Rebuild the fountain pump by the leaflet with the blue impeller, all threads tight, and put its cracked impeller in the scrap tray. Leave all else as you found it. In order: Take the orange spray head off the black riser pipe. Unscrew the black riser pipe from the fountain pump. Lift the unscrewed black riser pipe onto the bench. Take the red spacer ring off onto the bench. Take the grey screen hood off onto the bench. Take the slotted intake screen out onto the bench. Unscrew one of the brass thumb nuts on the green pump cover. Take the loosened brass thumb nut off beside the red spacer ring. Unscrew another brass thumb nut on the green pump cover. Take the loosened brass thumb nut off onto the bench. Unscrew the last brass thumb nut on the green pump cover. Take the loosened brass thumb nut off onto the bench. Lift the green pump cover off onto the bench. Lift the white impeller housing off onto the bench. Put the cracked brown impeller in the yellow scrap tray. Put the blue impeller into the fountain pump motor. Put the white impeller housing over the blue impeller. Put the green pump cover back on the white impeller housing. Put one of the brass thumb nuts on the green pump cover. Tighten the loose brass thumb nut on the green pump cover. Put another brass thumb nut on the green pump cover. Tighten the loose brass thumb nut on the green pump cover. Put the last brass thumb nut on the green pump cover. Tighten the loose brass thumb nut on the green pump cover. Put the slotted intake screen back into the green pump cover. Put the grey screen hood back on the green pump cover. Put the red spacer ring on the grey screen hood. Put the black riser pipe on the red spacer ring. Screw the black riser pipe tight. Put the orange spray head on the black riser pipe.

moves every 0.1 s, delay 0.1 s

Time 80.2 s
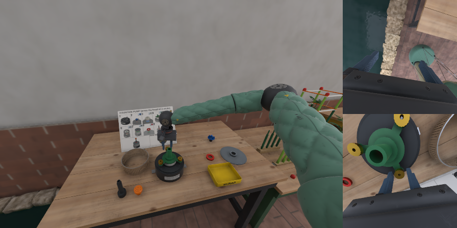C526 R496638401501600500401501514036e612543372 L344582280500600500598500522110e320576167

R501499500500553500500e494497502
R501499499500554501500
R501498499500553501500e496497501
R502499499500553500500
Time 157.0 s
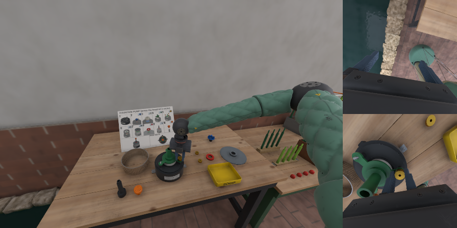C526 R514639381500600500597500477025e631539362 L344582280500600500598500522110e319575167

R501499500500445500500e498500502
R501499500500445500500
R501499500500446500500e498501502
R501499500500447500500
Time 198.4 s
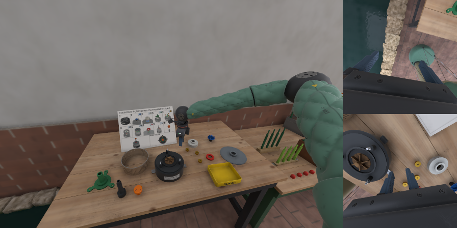C526 R516634408500600500530500595032e624530363 L344581280500600500598500522110e319576167

R471495461e479493509
R472501462e476497511
R478509470e476503512
R486518480e481509511
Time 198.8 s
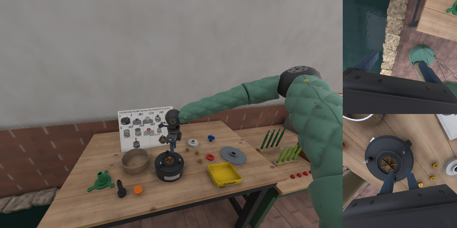C526 R505632393500600500530500595032e616526366 L344582280500600500598500522110e320575167

R494521490e487511509
R499517496
R501510499
R501504499
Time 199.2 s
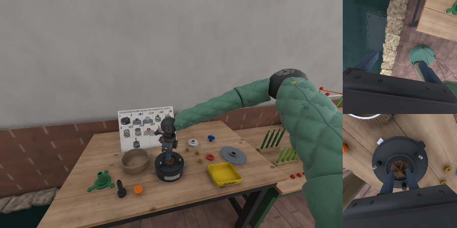C526 R499640386500600500530500595032e611529369 L344581280500600500598500522110e320575167

R501501499
hold
hold
hold
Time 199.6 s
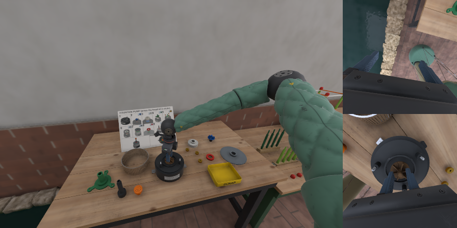C526 R499642386500600500530500595032e611530369 L344581280500600500598500522110e320575167

R501499499500500500468
hold
hold
hold
R502496500
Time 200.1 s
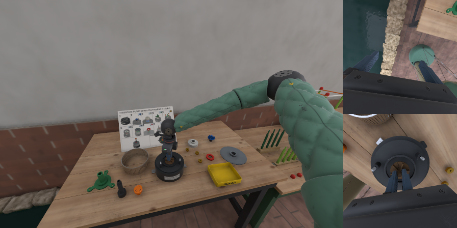C526 R499642386500600500530500595013e611530369 L344582280500600500598500522110e320575167

R502486500
R501473499
R501461499
R502455499e504480492
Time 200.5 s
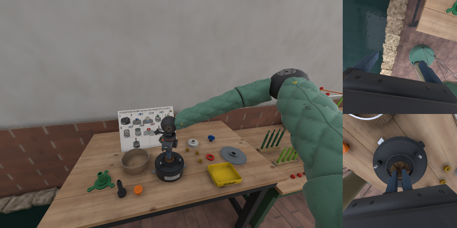C526 R499636386500600500530501595013e613528368 L344582280500600500598500522110e320575167

R509460498e509482490
R519470497e517489488
R533482495e530497483
R545491492e538503479
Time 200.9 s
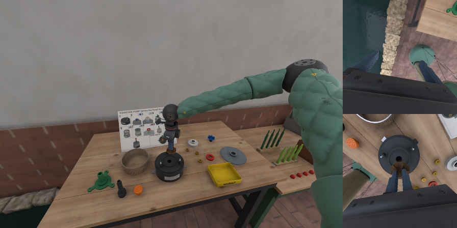C526 R503620385500600500530500595013e620520362 L344582280500600500598500522110e320576167

R550498492e542508477
R551502492e542511476
R550505491e542517475
R550507491e546531473
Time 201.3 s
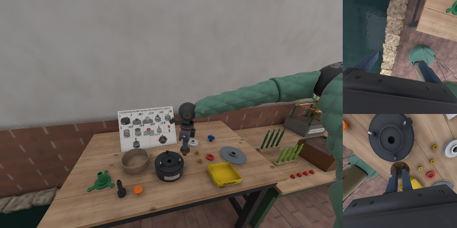C526 R520618383499600500530500595013e639523351 L344581280500600500598500522110e319575167

R550509492e544534471
R550511492e539526469
R548511492e538529467
R548513492e537535465
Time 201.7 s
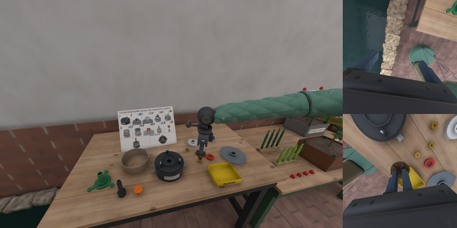C526 R545623379500600500530500595013e659535337 L344581280500600500598500522110e319575167

R549516492e535531462
R548517492e530524462
R544519492
R539520493e521525468
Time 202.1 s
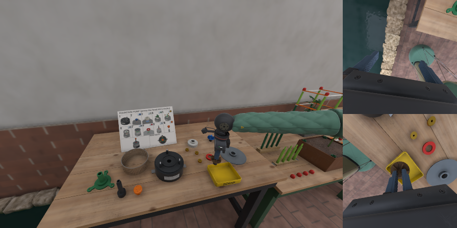C526 R565630376500600500530500595013e675549319 L343582281500600500598500522110e319576167

R527517496e513520479
R515513497
R505506499
R501502499
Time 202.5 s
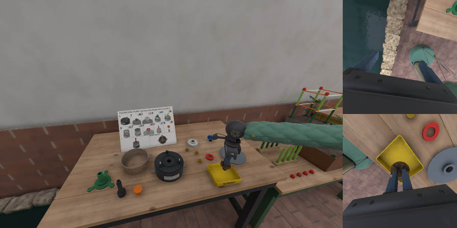C526 R577638374500600500530501595013e682557309 L343581281500600500598500522110e318575168

hold
hold
R501498499
hold
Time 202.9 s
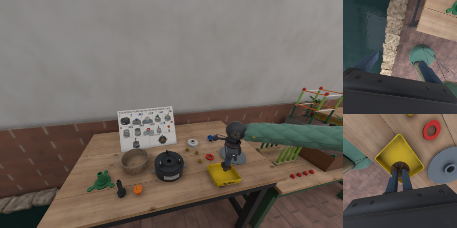C526 R578639374500600500530500595013e682558308 L343581281500600500598500522110e319575167

R501500500
R500507500
R500514499
R501518499
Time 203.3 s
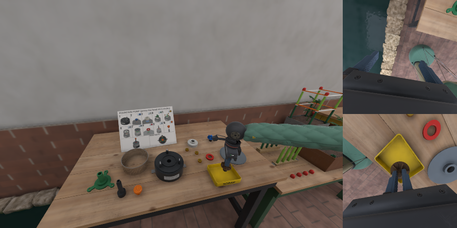C526 R578640374500600500530500595013e682558309 L343581281500600500598500522110e319575168

R501519499
R501518499
R501513499
R501507499
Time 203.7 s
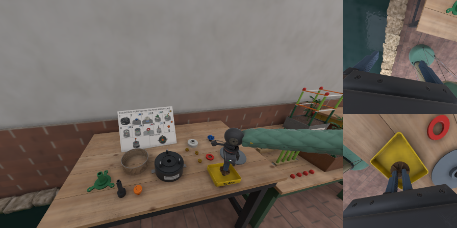C526 R578649374500600500530500595013e681559310 L343581281500600500598500522110e319575167

hold
hold
R500499499500500500519
hold
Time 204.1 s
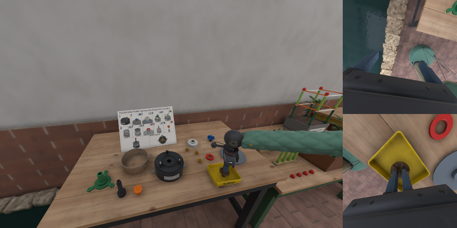C526 R578651374500600500530500595013e681560311 L343581281500600500598500522110e319575168

hold
hold
R501497499
R501487500
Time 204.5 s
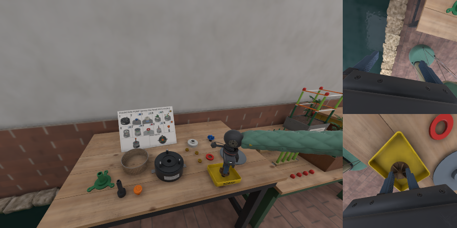C526 R578651374500600499530500595032e681560311 L343581281500600500598500522110e319575167

R501476504e501493499
R502472517e497489506
R503473533e491488516
R503480544e486487524
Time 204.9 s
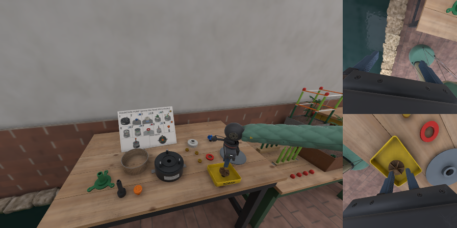C526 R578641380500600500530500595032e681558311 L343581281500600500598500522110e319575168

R504487550
R505492552
R505495552
R505496552e478492531
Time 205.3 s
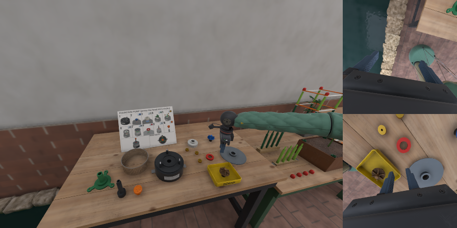C526 R580637402500600499530501595032e674553321 L343582281500600500598500522110e319575167

R505498551e476490531
R504500553e474492532
R504503553e473496532
R505504553
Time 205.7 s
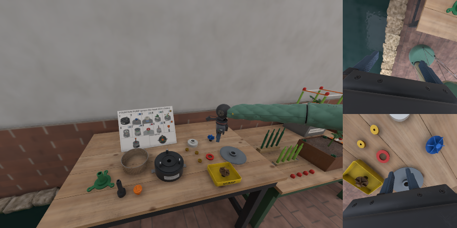C526 R581636422500600499530501595032e665549333 L343581281500600500598500522110e319575167

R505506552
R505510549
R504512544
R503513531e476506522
